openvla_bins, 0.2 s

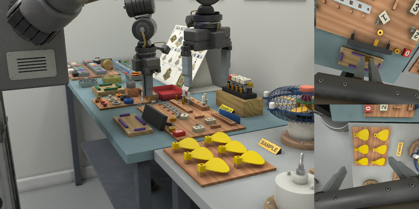R 122 -65 920, 3 96 29, 81 -19 55, 110. L -30 -40 1242, 4 96 28, 45 24 -86, 11. Base. Camera 1274, -3 -96 -28

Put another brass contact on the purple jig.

128 128 128 128 128 128 255 97 139 115 130 136 131 0 128 128 128
